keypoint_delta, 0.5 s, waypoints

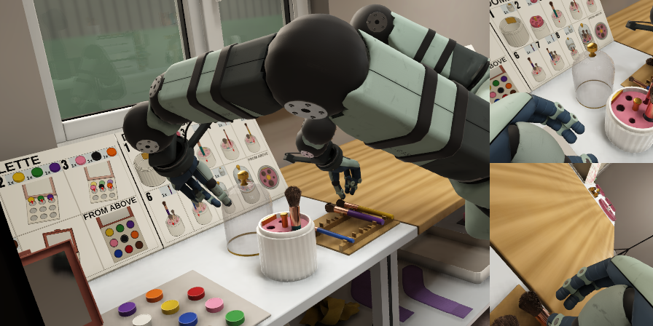R 198 409 1059, 11 99 10, 74 -14 65, 14, tips 13 26 104, 20 52 106, 6 52 105, -8 34 55. L -72 267 724, 59 80 9, 42 -21 -88, 22, tips 13 -22 105, 20 -57 105, 5 -57 105, -9 -34 56. Base. Camera 469, -3 28 96, 99 12 0

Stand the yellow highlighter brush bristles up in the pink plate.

R503530503495501495502500501t500498500i500502500m500502500r500500500 L500500499498501505501499497t500500500i500500500m500501500r501500500
